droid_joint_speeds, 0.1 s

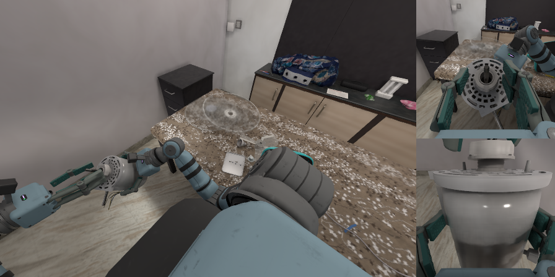R joints 14 -2 114 47 -83 123, 463 -35 235, 51 74 -44, 86 -45 24, 111. L joints 35 4 91 80 -94 130, 462 10 332, 9 -97 -24, -99 -11 5, 57. Torso joints 283. Camera 74 -60 701, 43 -51 -74, -76 -65 0

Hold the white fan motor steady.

[0.12, 0.00, 0.05, -0.36, -0.31, -0.38, 0.16, -0.12, -0.05, 0.17, -0.30, -0.04, -0.08, 0.52, 0.000]
